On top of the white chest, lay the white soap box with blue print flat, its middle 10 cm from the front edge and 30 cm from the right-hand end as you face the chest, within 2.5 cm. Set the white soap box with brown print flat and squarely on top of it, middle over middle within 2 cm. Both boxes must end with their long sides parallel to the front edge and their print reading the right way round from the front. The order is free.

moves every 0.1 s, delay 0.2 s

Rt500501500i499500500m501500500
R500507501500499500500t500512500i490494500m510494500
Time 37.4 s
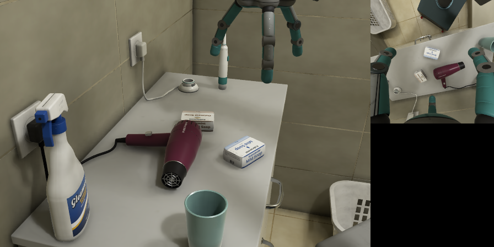C527 R539563457500600500412500452185t500394679i591553679m409553679e609481377

R499518502500498500500
R498532503500495500500t500510499i491495499m509495499
R497543505500492500500t500507499i491495499m509495499
R497551506500490500500t500506500i490494500m510494500
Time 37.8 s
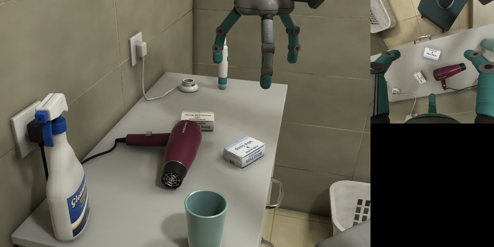C527 R538571458500600500414500448167t500407679i581547679m419547679e608482379

R497555506500489500500t500506500i490494500m510494500
R497555506501489501500t500506500i489494500m511494500
R497551505501491501500t500507500i490494500m510494500
R498540503501494501500t500508500i490494500m510494500
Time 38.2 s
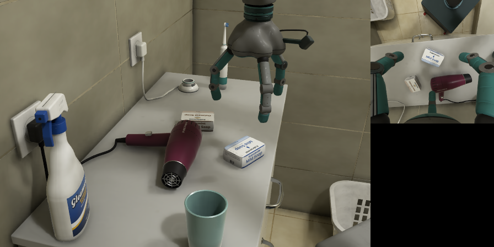C527 R537595461500600500424500435143t500415679i569540679m431540679e600484385

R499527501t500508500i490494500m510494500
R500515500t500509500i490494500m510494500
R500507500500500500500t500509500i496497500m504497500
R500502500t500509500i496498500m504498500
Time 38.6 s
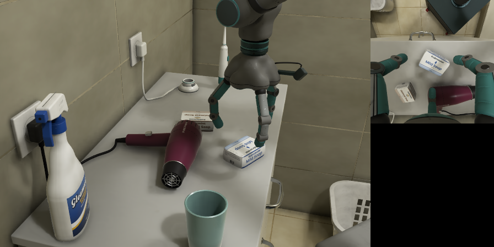C527 R536609462500600500428500431118t500425679i556533679m444533679e596486389

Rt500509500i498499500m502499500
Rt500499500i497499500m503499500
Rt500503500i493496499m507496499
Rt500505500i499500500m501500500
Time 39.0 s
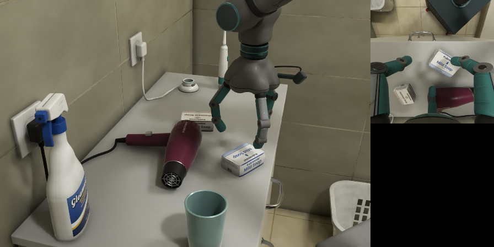C527 R536609462500600500428500431106t500434679i553531679m447531679e596486389

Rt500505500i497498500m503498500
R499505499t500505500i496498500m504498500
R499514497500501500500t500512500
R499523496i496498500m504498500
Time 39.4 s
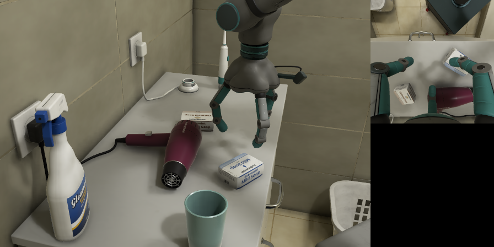C527 R536610461500600500428500431097t500438679i549528679m451528679e595487389

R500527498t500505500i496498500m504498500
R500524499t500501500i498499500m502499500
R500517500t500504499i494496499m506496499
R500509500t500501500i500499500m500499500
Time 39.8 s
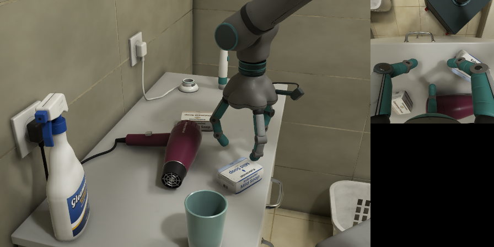C527 R536621460500600500427500432084t500448679i544526678m456526679e591489393

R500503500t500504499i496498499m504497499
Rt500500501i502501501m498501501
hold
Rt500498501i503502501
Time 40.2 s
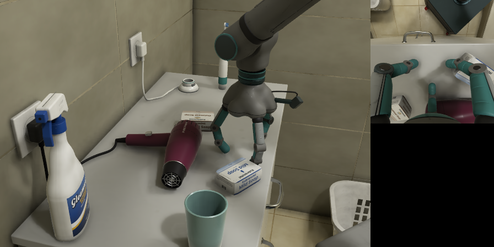C527 R536623460500600500427500432078t500451679i542524678m458524678e590490393

R500493500t500488500i511507500m490506500
R500483500i510506500
R499476497
R498475491
R495478482500501499500
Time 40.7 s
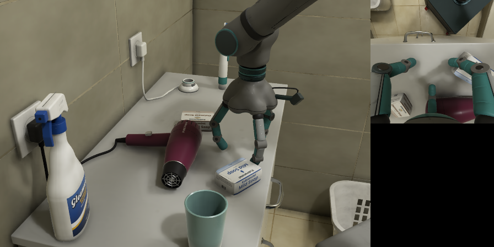C527 R536618460500600500427500432099t500440679i551530679m449529679e593488391

R493482473500502499500
R491489465500502500500
R490495461500502500500
R491499466499502500500
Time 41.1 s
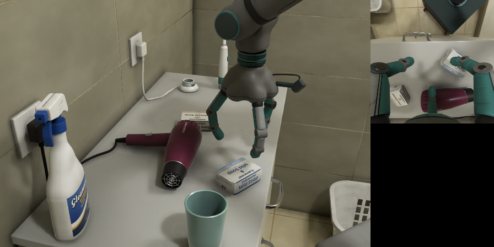C527 R533609451500600501426501433102t500439679i553530679m448530679e599485383

R494500476
R497501486499501500500
R499501494
R499500498
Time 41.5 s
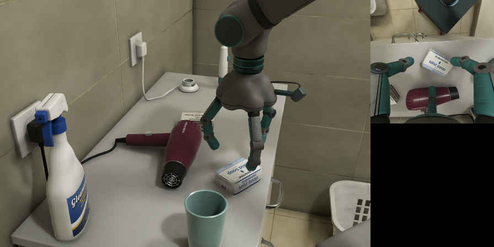C527 R530609437500600501424501435102t500439679i553530679m448530679e602484379

hold
hold
R500501500t500501500i499500500m501500500
R500508499t500511500i491495500m509495500
R501517499t500504500i496498500m504498500
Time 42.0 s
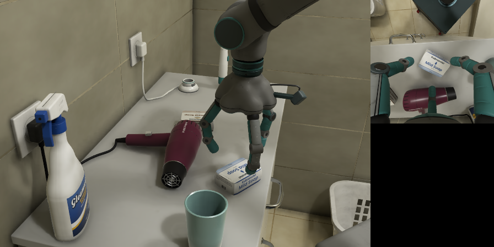C527 R530609436500600500424500435102t500439679i553530679m448530679e602484380

R501524500t500504500i497498500m503498500
R500527500t500504500i496497500m504498500
R500522499t500505499i495497499m504497499
R500513500500500501500t500504500i496498500m504498500
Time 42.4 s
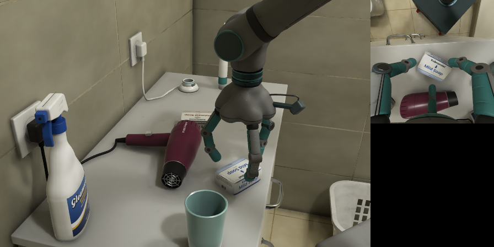C527 R530618436501600500424500435091t500445679i548528679m452528679e597486382

R500506500t500503499i497498499m503498499
Rt500506499i494496499m507496499
Rt500500501i500500501m500500501
Rt500499501i501501501
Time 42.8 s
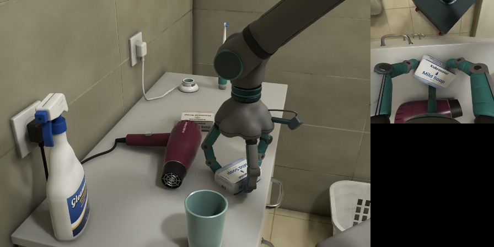C527 R530623436500600500424500435080t500450678i543525678m457525678e595487383

Rm497502501
Rt500507500i494497500m505497500
Rt500513500i489494500m511494500
Rt500513500i489494500m511494500
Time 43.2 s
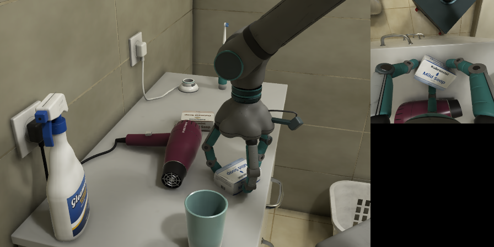C527 R530623436500600500424500435079t500451679i543525679m457525679e596487383

Rt500502499i498499499m502499499
Rt500503498i494496497m506497497
Rt500506496i489494495m510494495
R500498500t500508497i488493496m512493496
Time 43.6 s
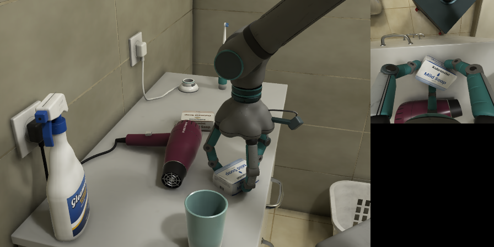C527 R530623436500600500424500435070t500457680i539523680m461523680e596487383

R500492500i488494496m511494496
R500486500
R500484500i489495496
R500485500
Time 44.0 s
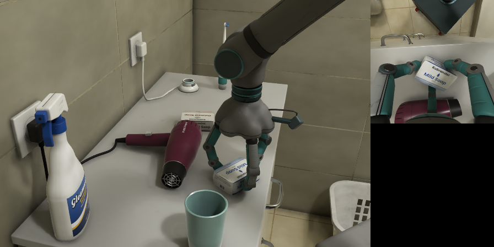C527 R530621436500600500424500435068t500457679i538522679m462522679e597486382

R500490500
hold
hold
R502498512499505499500
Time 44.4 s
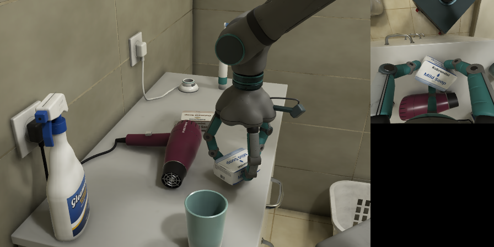C527 R530616436500600500424500435068t500457679i538522679m462522679e599485381

R504496525499512499500
R505496531500522500500
R506496532501530500500m511496497
R506496532501534499500
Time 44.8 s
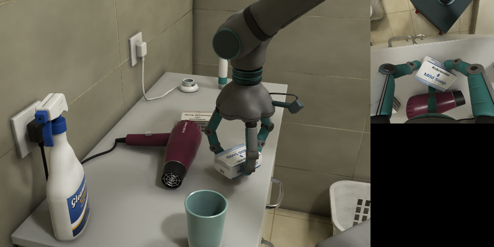C527 R531615443500600499416500446068t500457679i538522679m462522679e597486384

R505497532500536499500
R505498532501536500500
R506498532501535500500
R506498531501535500500
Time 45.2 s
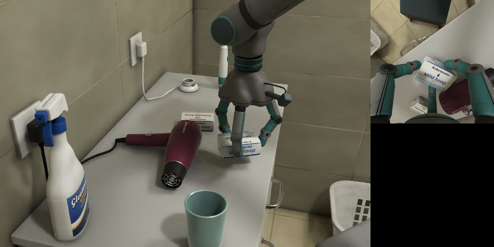C527 R533614458501600499400501497068t500457679i538522679m462522679e593488390

R505499531501535500500
R505500532501535500500
R506500532500535500500
R505500531500535500500
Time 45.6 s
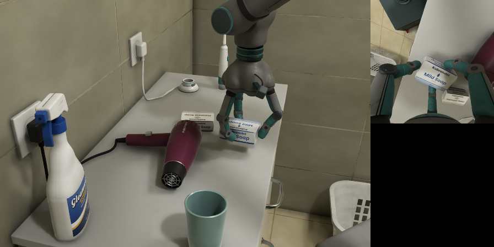C527 R536613472500600499413501549068t500457679i538522679m462522679e590490398

R505500531501535499500
R506499532501535499500i488496496m512495496
R506499532501535500500
R505500531501535500500
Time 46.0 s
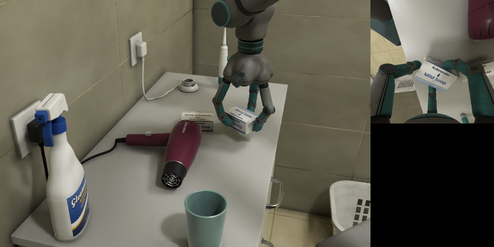C527 R538614486501600499452501588068t500457679i538522679m462522679e587494406

R505502531501535500500
R506505532501533500500
R506508531501529500500
R504515523501519500500
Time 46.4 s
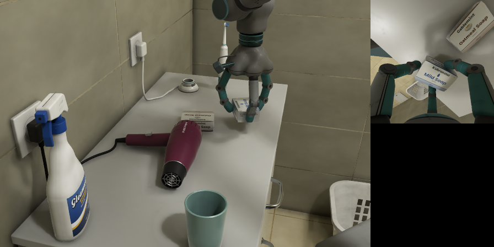C527 R541614500500600499504501600068t500458679i538522679m462522679e584500415

R502519514501508500500
R501518506
R500512502
R500505500
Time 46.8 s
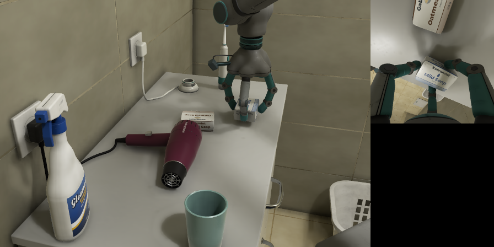C527 R543621509501600499528501596068t500458679i538522679m462522679e582505422

R500501500
hold
hold
Rt500503499i494498498m506498498
R500499499t500499500i500499500m501500500
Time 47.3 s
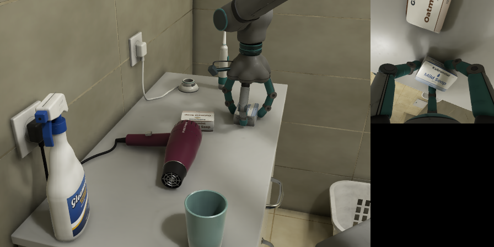C527 R543623510500600500528500596068t500458679i538522678m462522679e582505422

R500490499t500498500i502501500m498501500
R499479500t500496500i503502500m497502500
R493472500t500489500i508506500m491505500
R487474497500503500500t500483500i514509500m486508500
R481481495499514500500i511506500m489506500
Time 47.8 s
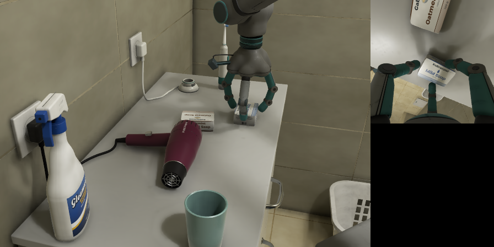C527 R541616509500600500528500596078t500452679i542525679m458525679e583503420

R476487494499525500500t500493500
R475494493500531500500
R475497493500533500500
R475499494500533500500
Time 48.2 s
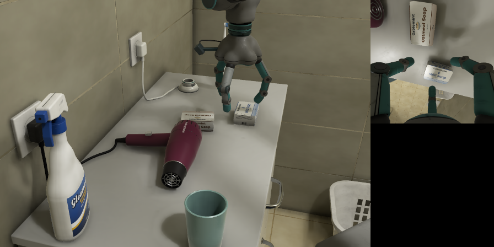C527 R531609507500600500558500582102t500439679i553531679m447530679e579503418

R474499494500533500500
R474501493500533500500
R474500494500532500500
R475500494500532500500
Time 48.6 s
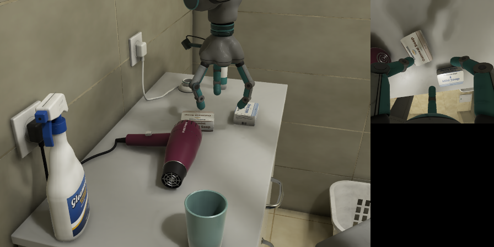C527 R520609504501600500590500543103t500439679i553531679m447530679e574506418

R475499494501531501500
R479500494501524500500
R483500495500515500500
R489500497500508501500
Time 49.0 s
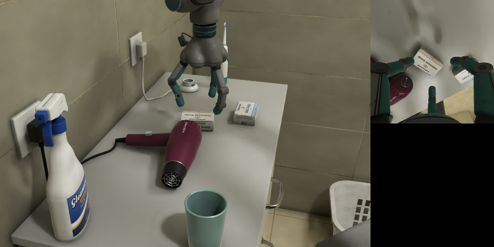C527 R509609501501600500600499499103t500439679i553531679m447530679e569509418

R495499499500503501500
hold
hold
R498509500t500506500i495497500m505497500
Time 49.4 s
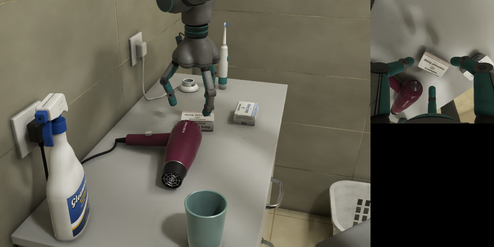C527 R506609500500600500600500492103t500439679i553531679m447530679e568510418

R496519500t500501500i498499500m502499500
R497526499t500505499i494496499m506497499
R498526500t500505500i496498500m504498500
R500521500t500505500i496498500m504498500
R500514500t500504501i497498501m504498501
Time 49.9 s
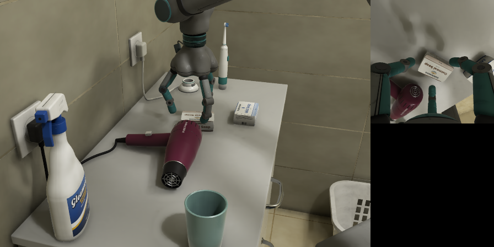C527 R505618500500600500600500492094t500443678i549528678m451528678e565514420

R500506500t500500501i500500501m501500500
Rt500504499i495497499m505497499
Rt500502500i498499500m502499500
Rt500504499i496498499m504498499
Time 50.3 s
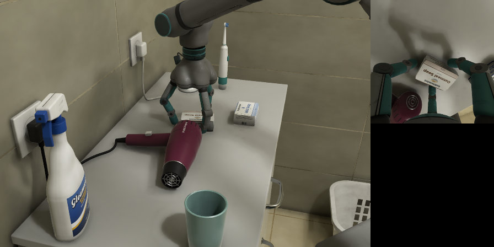C527 R505623500500600500600500492086t500447679i546527679m455526679e565515420

Rt500505500i496498500m504498500
Rt500512500i490494500m510494500
hold
Ri501501500m501499500
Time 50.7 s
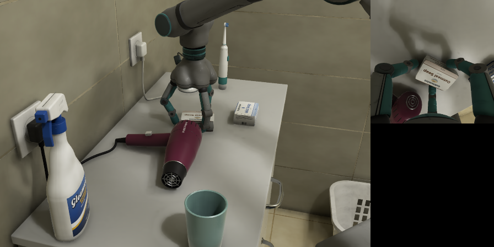C527 R505623500500600500600500492075t500453678i541524678m459524678e565515420

Rt500501498i497498498m503498498
Rt500503498i492495497m508496497
R500499500t500505497i487493496m511494496
R500492500500501500500i488495497m510495497
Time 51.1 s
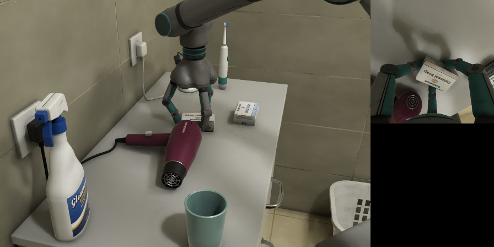C527 R505623500500600500600500492069t500458679i540523679m461522679e565515420

R500485500i489496497m510496497
R500483500m510497497
R500486500t500505499
R500491500m511497497
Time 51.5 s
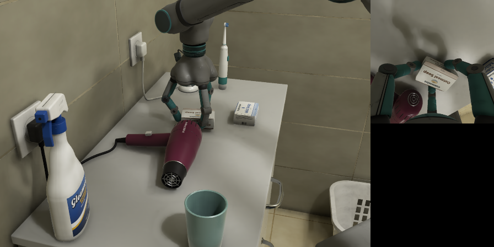C527 R505619500500600500600500491067t500459678i539522678m462521678e566513419

R500496500
hold
hold
R501491500500490500500
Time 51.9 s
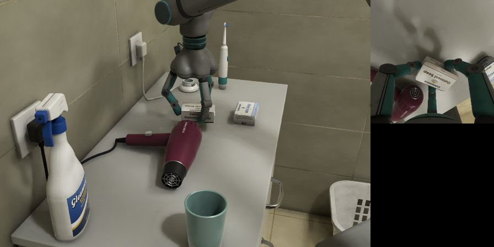C527 R505616500500600500600500491067t500459678i539522678m462521678e566512419

R502484500500479500500
R503484502501472500500
R506490502500468500500
R508492503500466500500
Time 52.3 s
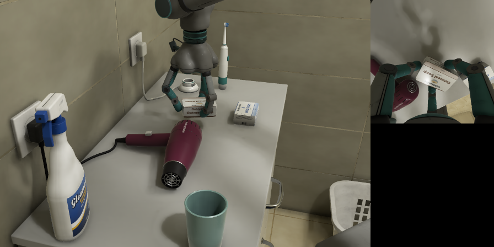C527 R506611501500600501598500519067t500459678i539522678m462521678e567510418

R509493504500465500500
R509495504500466499500
R510497504500466499500t500504499i488496497m511498497
R510498504500466500500
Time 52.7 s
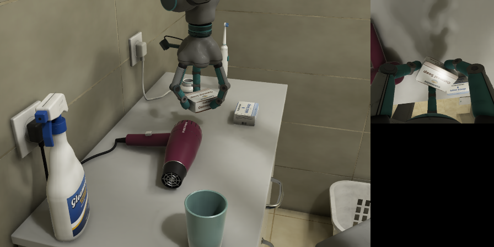C527 R509608502500600501575500566067t500459678i539522678m462521678e570509418

R510498504500466500500
R510498503500466499500
R510497504500466499500i488496496m511497497
R510498504499466500500
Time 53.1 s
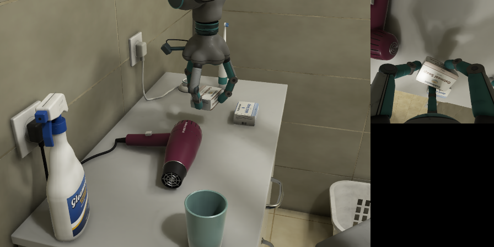C527 R514608504500600501531499595067t500459678i539522679m462522678e572508418

R511499504499465500500
R510499504500465500500
R510499504500466500500
R510500504500466500500i488497497
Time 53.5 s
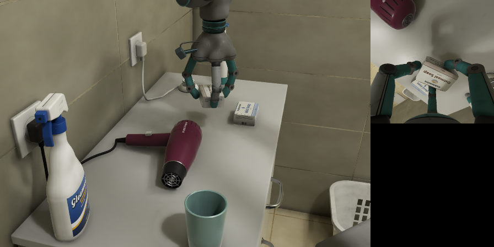C527 R518607506500600500478500598067t500459678i539522678m462522678e574507419

R510499505500466500500m512497497
R510499504500466500500t500503499
R510499504500466500500
R510499504501466499500
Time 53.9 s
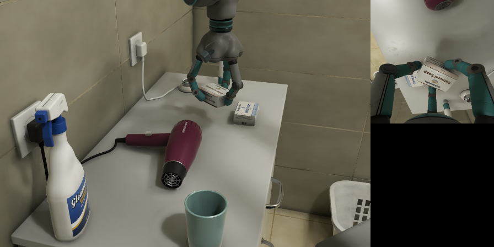C527 R523607507500600500432500573067t500459678i539523679m462522678e576506419

R511499504501466499500
R510500504500465500500i488496496m512498496
R510500504499465500500
R510499504500466500500
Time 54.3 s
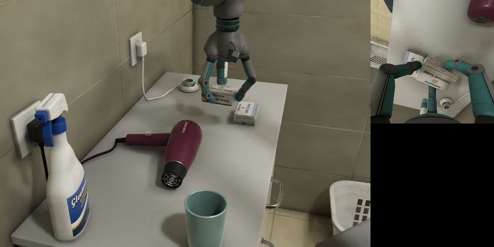C527 R528607509500600500404500528067t500459678i539523679m462522678e577505420

R510499505500466500500i488497497
R510499504500466500500
R510500504500466500500
R510500504500466500500
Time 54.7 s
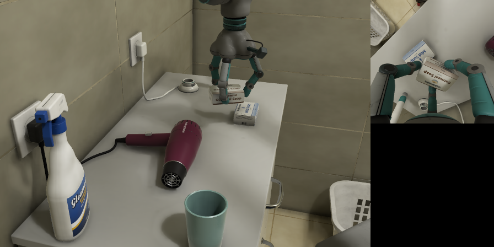C527 R532607511500600500403500475067t500459678i539523679m463522678e579505420

R511501504500466499500
R510500504501465500500
R510501504500465500500t500502499
R512502504500466500500i487497496
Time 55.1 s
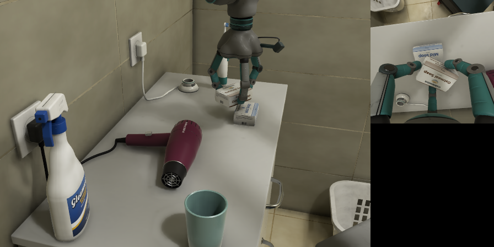C527 R537608513500600500430500429067t500459678i539523679m463522678e581504421

R513504505500468500500
R514508506500478500500
R513513505500488500500m511498497
R508513503
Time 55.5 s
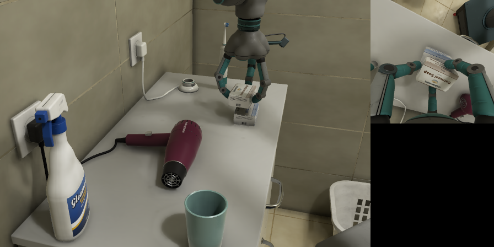C527 R542610515500600500468500405067t500459678i539523678m463522678e583505422

R503510501
R500506500t500502500
hold
Ri488498497
